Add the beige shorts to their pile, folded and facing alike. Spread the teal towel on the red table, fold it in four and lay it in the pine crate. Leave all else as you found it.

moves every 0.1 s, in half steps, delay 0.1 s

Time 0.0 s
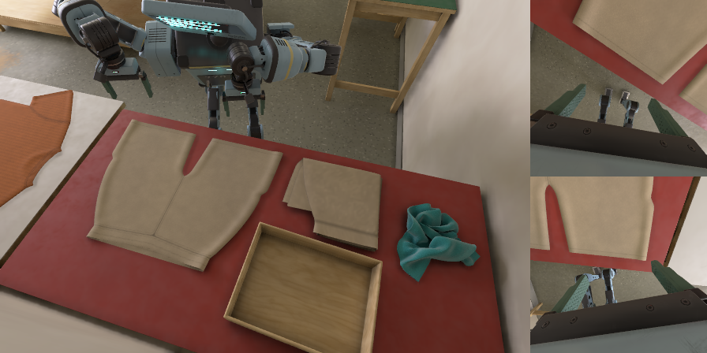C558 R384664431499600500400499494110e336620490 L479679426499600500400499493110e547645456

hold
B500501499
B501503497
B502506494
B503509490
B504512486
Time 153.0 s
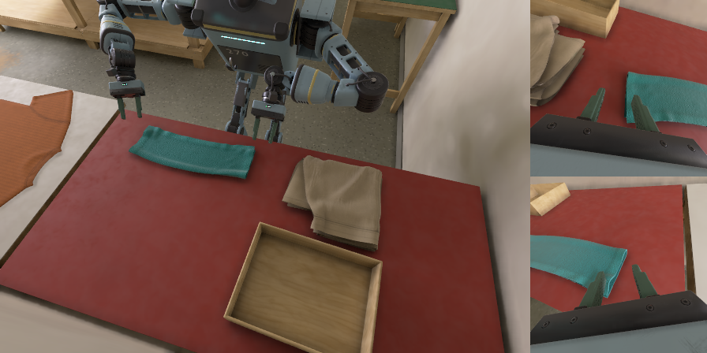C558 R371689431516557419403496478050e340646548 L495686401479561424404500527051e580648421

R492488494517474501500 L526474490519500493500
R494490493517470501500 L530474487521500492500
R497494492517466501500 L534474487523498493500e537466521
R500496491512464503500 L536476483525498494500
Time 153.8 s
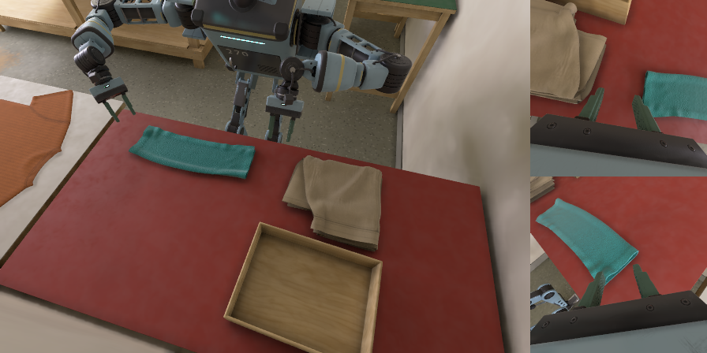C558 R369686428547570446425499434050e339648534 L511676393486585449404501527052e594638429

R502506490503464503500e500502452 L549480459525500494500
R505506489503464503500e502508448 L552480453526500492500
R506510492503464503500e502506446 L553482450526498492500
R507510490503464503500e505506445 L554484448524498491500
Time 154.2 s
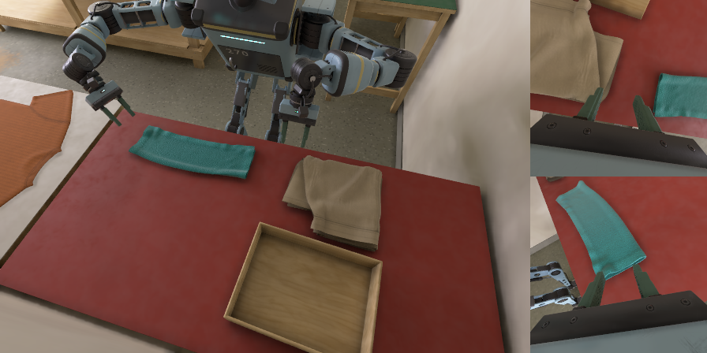C558 R370688426558572461445499416050e339649524 L522671384490594467404500527054e596636431

R509512489503464503503 L557484447524500491500
R512516488503464503500 L560482444524500491503
R511518490505466504500 L557486447523500493500
R508510493503478503500 L535490465513500495500
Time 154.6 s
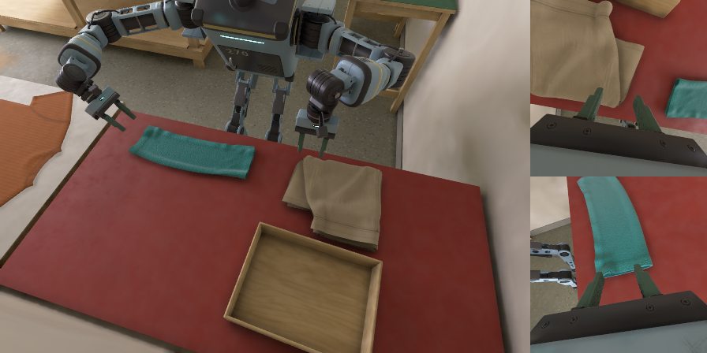C558 R372691423564574480470501405053e341651511 L534668372496599484404500527057e593634429

R503502497
hold
hold
hold
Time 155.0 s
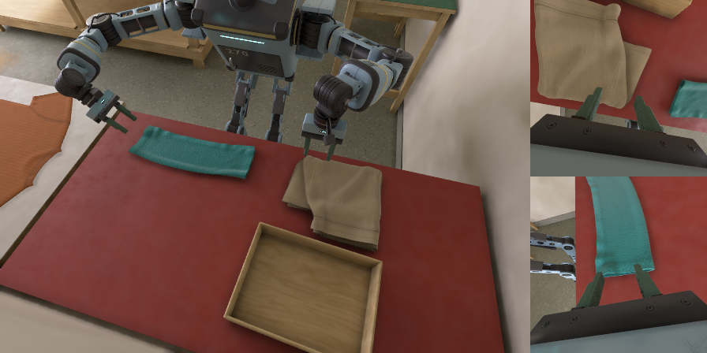C558 R373691423564575482473500404053e342651509 L536667371497599486404501528057e592634428

hold
hold
R508506497
R516514494500500500503
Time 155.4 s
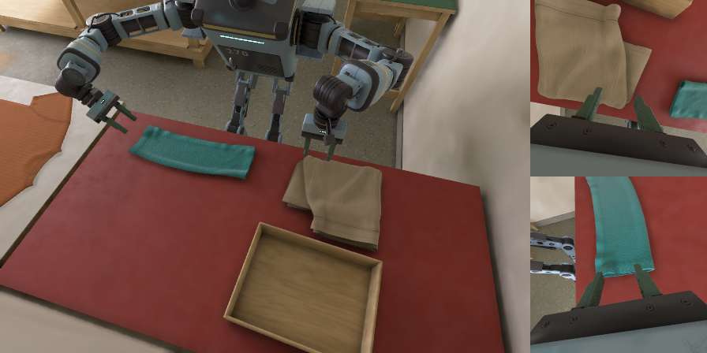C558 R373692423564575482473500404053e342651509 L536667371497599486404501527057e592634428

R521522492
R522524490
R519526491498500499500
R514530493
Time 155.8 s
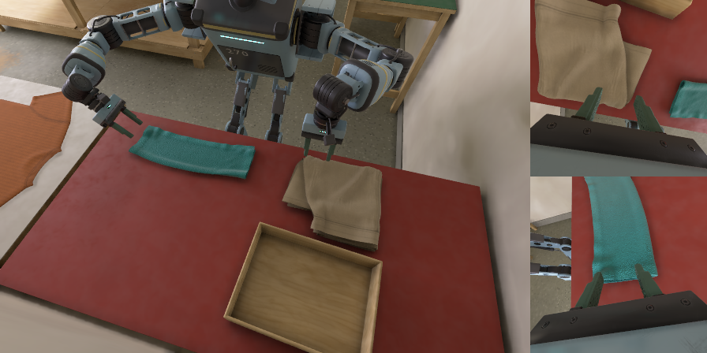C558 R378697421564574482473500404056e342653508 L536667371497599486404501527057e592634428

R511532496
R509530495
R505528498
R501522498e501502498
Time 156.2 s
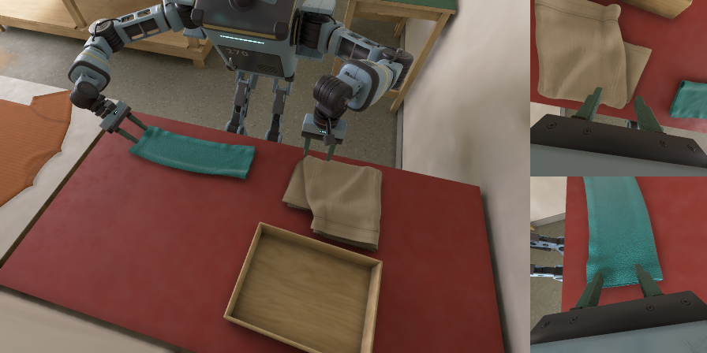C558 R380703420565574482473500404056e343656507 L536667371497599486404501527057e592634428

R501514498e500496500
hold
R500500500
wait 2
R500502500
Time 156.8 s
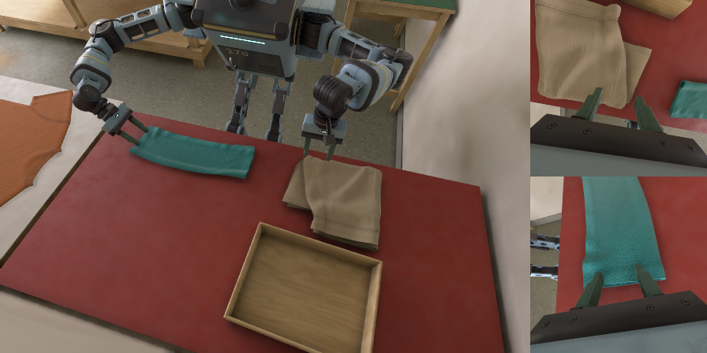C558 R380705420564574482473500404056e343656506 L536667371497599486404501527057e592634428

R500506500
R500508500
R500508500
R500508500
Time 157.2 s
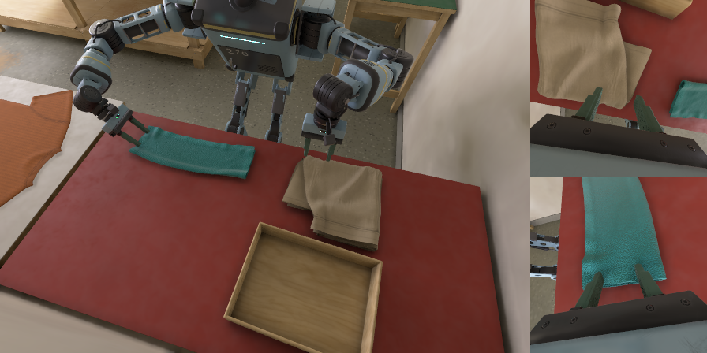C558 R380706420565574482473500404056e343656506 L536667371497599486404501527057e592634428

hold
R500508500
R500508500501500503492
hold
R500508500500500500490
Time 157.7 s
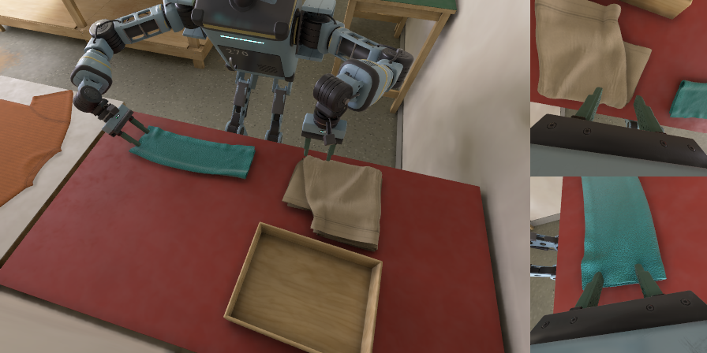C558 R380706420564574482473500404048e343656506 L536667371497599486404501527057e592634428

hold
R499508502502500501510
hold
hold
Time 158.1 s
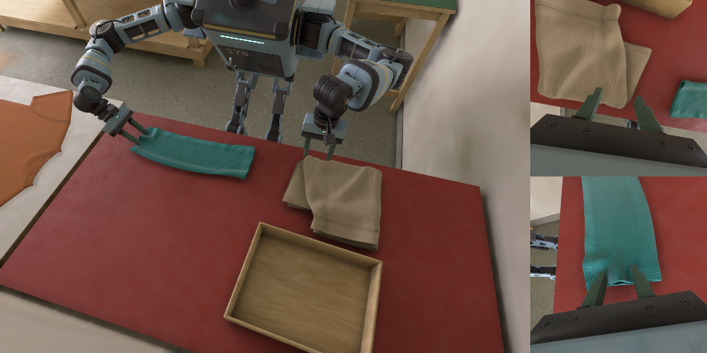C558 R380706420564574482473500404051e343656506 L536667371497599486404501527057e592634428

hold
R500508500500500500493
hold
hold
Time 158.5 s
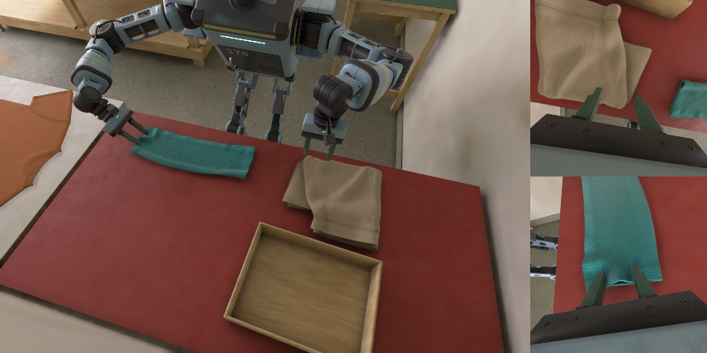C558 R380706420565574481473499404044e343656506 L536667371497599486404501527057e592634428

hold
R499508502501500503495
hold
R499510502502500501494
hold
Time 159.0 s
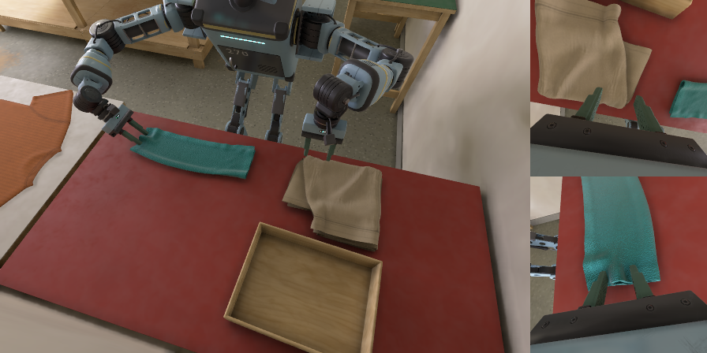C558 R380706420564574481473499404034e343656506 L536667371497599486404501527057e592634428

R499508502502500501494
hold
R500510500500500500495
hold
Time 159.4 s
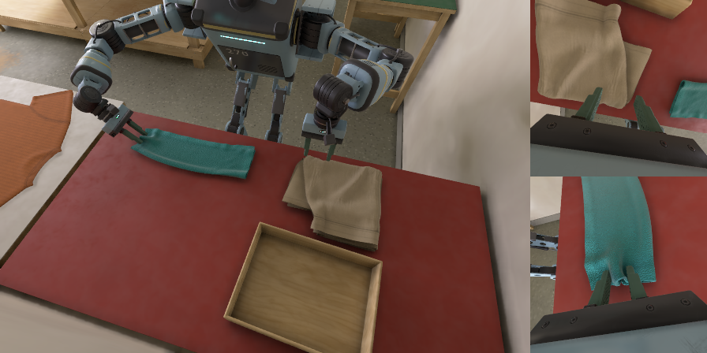C558 R380706420565574482473500404024e343656506 L536667371497599486404501527057e592634428

R499508502501500503494
hold
R499510502502500501493
hold
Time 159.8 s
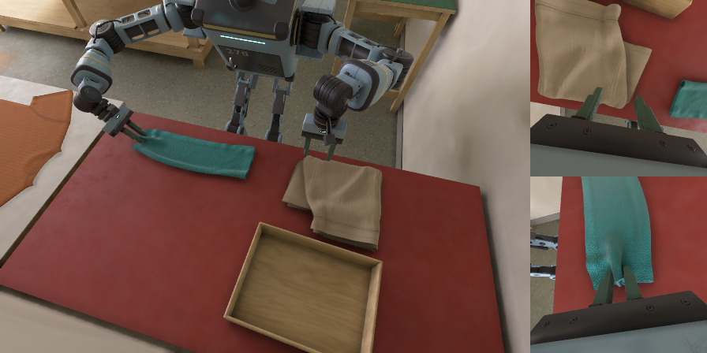C558 R380706420564574481473499404014e343656506 L536667371497599486404501527057e592634428

R499510502502500501493
R499508502502500501493
R499510502502500501495
R499510502502500501495
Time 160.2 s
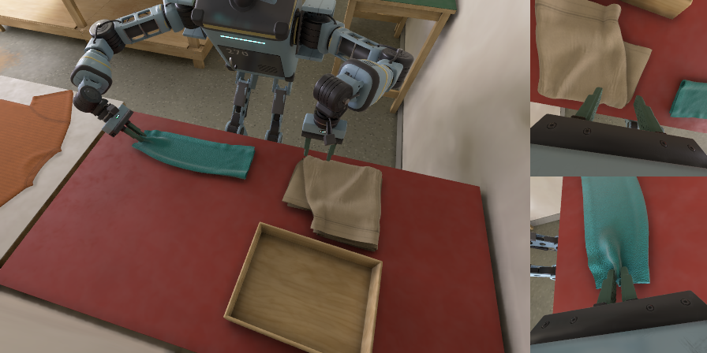C558 R380706420565574481473499404008e343656506 L536667371497599486404501527057e592634428

hold
hold
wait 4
R504498502503500508500
R509488500504500515500
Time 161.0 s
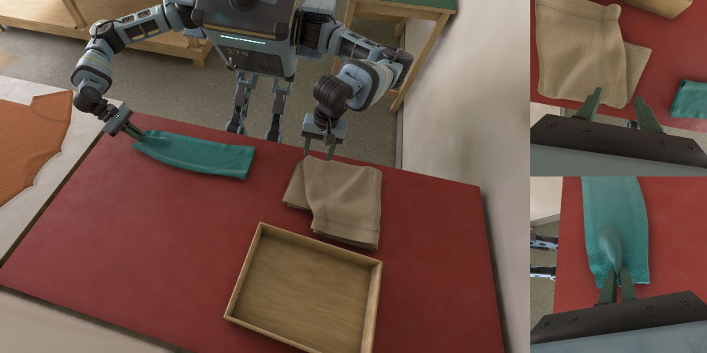C558 R380706420563575482473500404008e343656506 L536667371497599486404501527057e592634428

R514478498506500520500
R517468497508500521500
R518462495507500523500
R520462494506500525500
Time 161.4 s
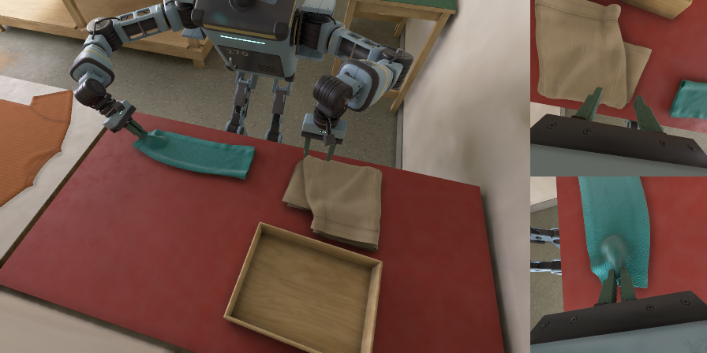C558 R383699419551585485472500404008e344651503 L536667371497599486404501527057e592634428

R523462493508498526500
R525462494509500528500
R527464493510500531500
R530464492510500531500e523458453
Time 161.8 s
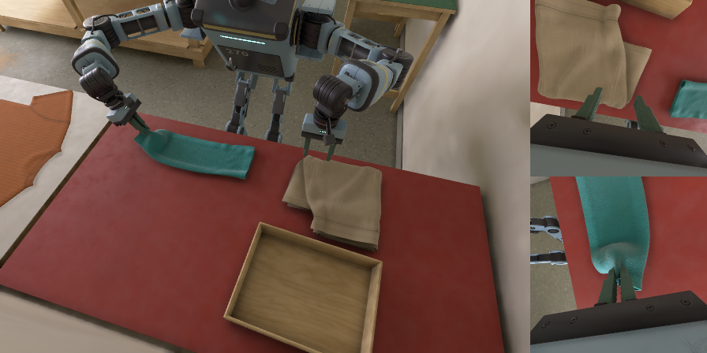C558 R388691418532594491473500404008e347645495 L536667371497599486404501527057e592634428

R531466490510498531500
R531468490509498533500
R532474492509500533500
R535470491509500533500
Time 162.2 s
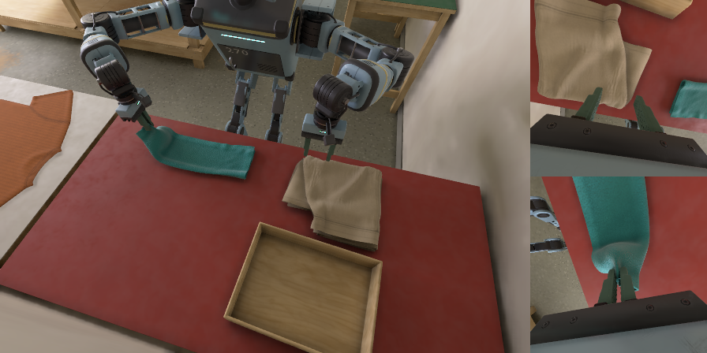C558 R395685416509600498473500404008e353636484 L536667371497599486404501527057e592633428

R535474490510500531500
R535476490508500530500
R535480491507500529500
R532482492507500527500e553468456
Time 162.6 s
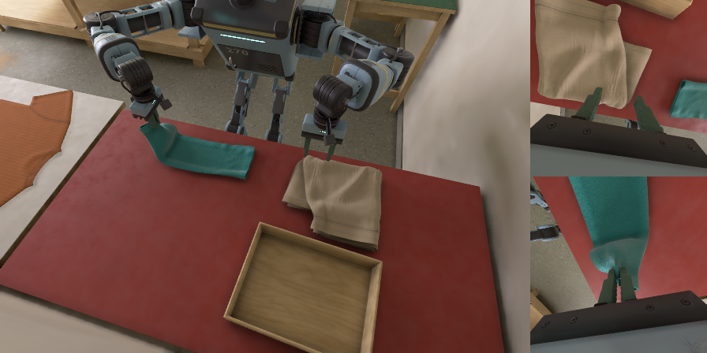C558 R403679414486599504473500404008e364630473 L536667371497599486404501527057e592633428

R530486492509500524500e555462461
R529486493508500521500e554458467
R525488494505498518500e546462477
R520492496502498514500e540474479
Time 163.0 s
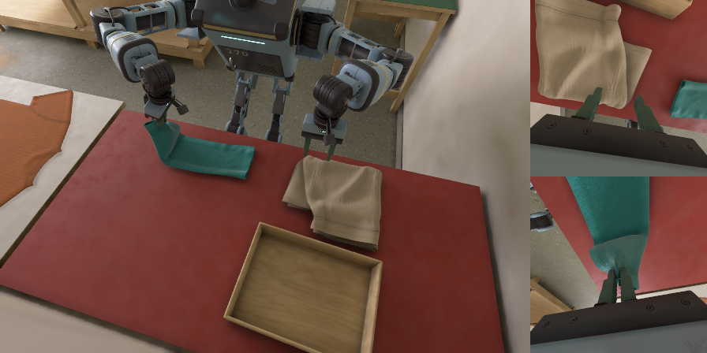C558 R409676412470595509473501404008e375622465 L536667371497599486404501527057e592634428

R512496497500500509500 L500502500
hold
hold
hold
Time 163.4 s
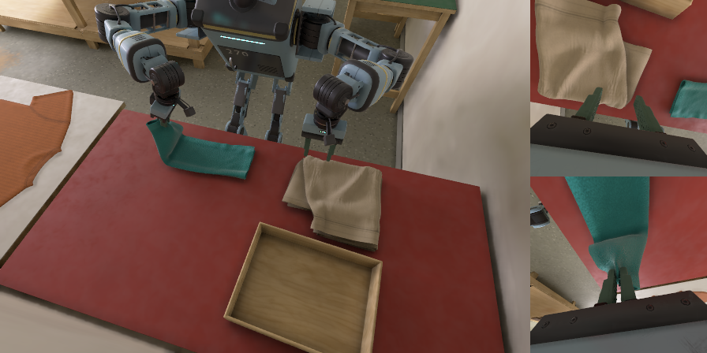C558 R410676412466594509473500404008e378620464 L536667371497599486404501527057e592634428

hold
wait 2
R499502497
R499502497502500501500
hold
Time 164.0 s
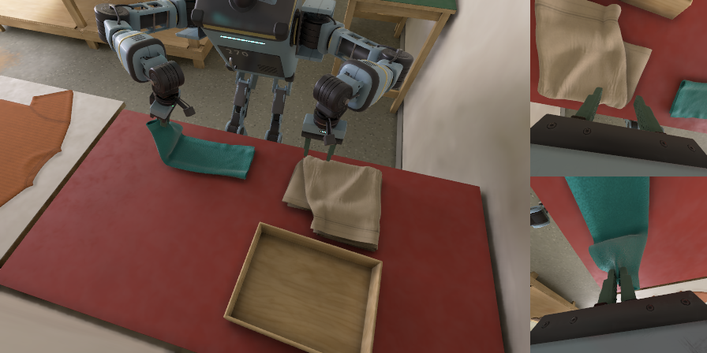C558 R410676411466594509473500404008e378621464 L536667371497599486404501527057e592634428

hold
hold
hold
B500503500
B500509500
